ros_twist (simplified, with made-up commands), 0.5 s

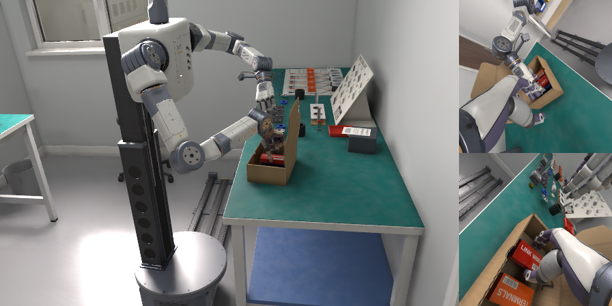R 456 34 49, 21 -2 -98, 7 100 0, 57, tips 15 11 124, 24 83 125, 7 82 126, -10 41 64, -21 39 59. L 410 175 167, 25 0 -97, 1 100 0, 36, tips 15 -21 125, 24 -72 126, 6 -73 126, -10 -40 67, -22 -39 60. Base. Camera 665 -1367 764, -24 86 -44, 97 24 -6

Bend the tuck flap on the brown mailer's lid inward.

right_twist: {linear: {x: 0.000, y: 0.000, z: 0.086}, angular: {x: 0.01, y: 0.00, z: -0.03}}
right_gripper: {position: 0.057}
right_thumb: {thumb_x: 0.000, thumb_y: 0.000, thumb_z: 0.000}
right_index: {index_x: 0.000, index_y: 0.000, index_z: 0.000}
right_middle: {middle_x: 0.000, middle_y: 0.000, middle_z: 0.000}
right_ring: {ring_x: 0.000, ring_y: 0.000, ring_z: 0.000}
right_little: {little_x: 0.000, little_y: 0.000, little_z: 0.000}
left_twist: {linear: {x: 0.000, y: 0.000, z: 0.000}, angular: {x: 0.00, y: 0.00, z: 0.00}}
left_gripper: {position: 0.036}
left_thumb: {thumb_x: 0.000, thumb_y: 0.000, thumb_z: 0.000}
left_index: {index_x: 0.000, index_y: 0.000, index_z: 0.000}
left_middle: {middle_x: 0.000, middle_y: 0.000, middle_z: 0.000}
left_ring: {ring_x: 0.000, ring_y: 0.000, ring_z: 0.000}
left_little: {little_x: 0.000, little_y: 0.000, little_z: 0.000}
cmd_vel: {linear: {x: 0.000, y: 0.000}, angular: {z: 0.000}}
